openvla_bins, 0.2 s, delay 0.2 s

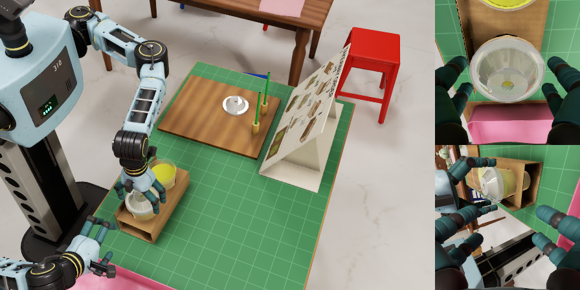R -266 221 1044, 28 -22 93, -21 94 28, 59, tips 19 -38 120, 19 38 120, -19 38 120, -19 -38 120. L -205 143 1182, -2 64 77, 91 32 -25, 91, tips 19 54 131, 19 -54 131, -19 -54 131, -19 54 131. Base. Camera 1125, 2 -64 -77

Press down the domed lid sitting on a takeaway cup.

128 128 128 128 128 128 135 128 128 128 128 128 128 128 128 128 128 128 128 128 127 125 128 128 128 207 128 128 128 128 128 128 128 128 128 128 128 128 128 128 128
